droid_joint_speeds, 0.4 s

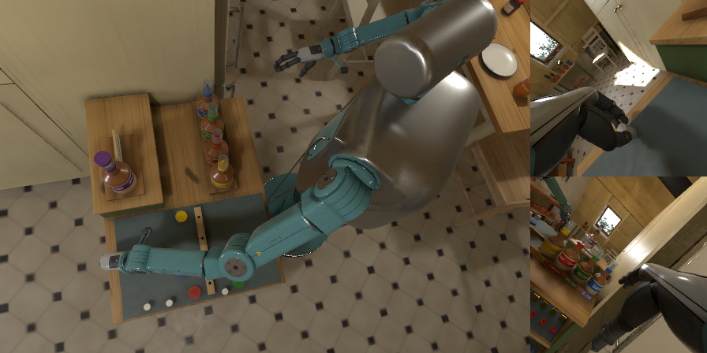R joints -6 72 -32 127 29 -7 21, 354 -201 212, 33 34 -88, 62 63 48, 96, tips 15 -12 123, 21 106 124, 4 106 125. L joints 23 45 -10 42 39 -34 17, 446 646 49, 0 0 -100, -78 -62 0, 14, tips 16 -30 124, 24 -57 125, 6 -60 125. Torso joints 428. Base. Camera 165 535 1194, 4 -33 -94, -83 -54 15

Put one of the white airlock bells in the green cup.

[0.01, 0.00, -0.01, 0.00, 0.00, 0.00, 0.00, 0.00, 0.000, 0.000, 0.000, 0.000, 0.000, 0.000, 0.000, 0.000, 0.000, -0.58, 0.22, 0.19, 1.17, -0.28, -0.53, 0.69, 1.00, 0.000, 0.000, 0.000, -0.001, 0.004, 0.000, 0.000, 0.003, -0.001, 0.000, 0.000, 0.000, 0.000]
